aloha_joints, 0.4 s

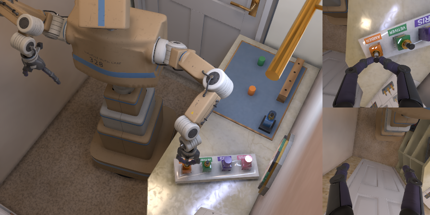R joints 159 28 -112 111 -84 59 75, 282 -226 1210, 0 0 -100, 0 100 0, 126, tips 0 -74 146, 0 74 147. L joints -48 130 35 97 -65 22 43, 389 440 971, 1 -1 -100, -5 100 -1, 8, tips 0 13 145, 0 -11 146. Torso joints 507. Base. Camera 976 529 2571, -45 -15 -88, -28 96 -2
[-0.840, 2.271, 0.615, 1.694, -1.136, 0.386, 0.747, 0.06, 0.000, 0.013, 0.145, 0.000, -0.011, 0.146, 2.768, 0.485, -1.948, 1.945, -1.459, 1.025, 1.310, 1.00, 0.000, -0.074, 0.146, 0.000, 0.074, 0.147, 0.507, 0.000, 0.000, 0.000]

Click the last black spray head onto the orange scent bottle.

[-0.863, 2.269, 0.614, 1.694, -1.115, 0.370, 0.753, 0.00, 0.000, -0.003, 0.138, 0.000, 0.013, 0.134, 2.768, 0.484, -1.948, 1.945, -1.459, 1.025, 1.310, 1.00, 0.000, -0.074, 0.146, 0.000, 0.074, 0.147, 0.507, 0.000, 0.000, 0.000]
